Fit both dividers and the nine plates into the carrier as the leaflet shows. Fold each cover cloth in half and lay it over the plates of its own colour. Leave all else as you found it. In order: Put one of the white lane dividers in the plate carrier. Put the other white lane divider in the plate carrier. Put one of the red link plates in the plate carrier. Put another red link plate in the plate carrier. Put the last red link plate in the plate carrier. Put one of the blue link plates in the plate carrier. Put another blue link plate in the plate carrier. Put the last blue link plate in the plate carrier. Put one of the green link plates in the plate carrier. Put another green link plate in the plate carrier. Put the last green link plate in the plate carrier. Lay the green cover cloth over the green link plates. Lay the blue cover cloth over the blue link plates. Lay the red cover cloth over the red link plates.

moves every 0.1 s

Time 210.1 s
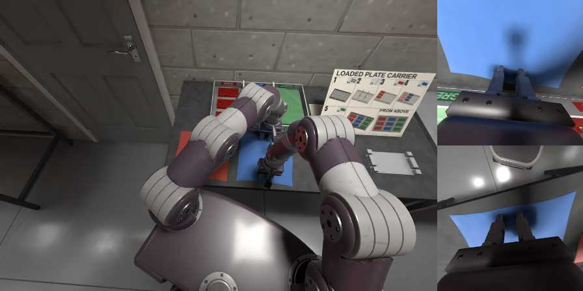C560 R553703326500600500401500514029e555581300 L561704375500600501401500513028e527597338

R500502499500500500496 L500501499500501500496
R500501499 L499502499
hold
hold
R500502499500500500495 L499502499499500500495
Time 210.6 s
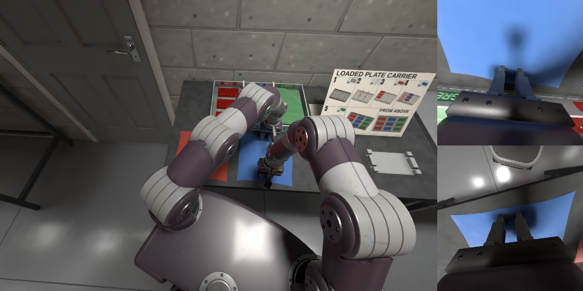C560 R553703326500600500401500514021e555581300 L561704375500600501401500514020e527597338

hold
L500502499500500500500
hold
R500501499500500500495 L500501499500500500496
hold
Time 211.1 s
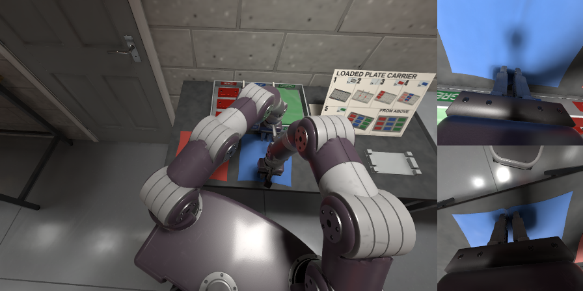C560 R553703326500600500401500514016e555581300 L561704375500600500401500514017e527597338

R500502499
L500502499
R500502498500500500496 L500502499500500500495
hold
L500501499
hold
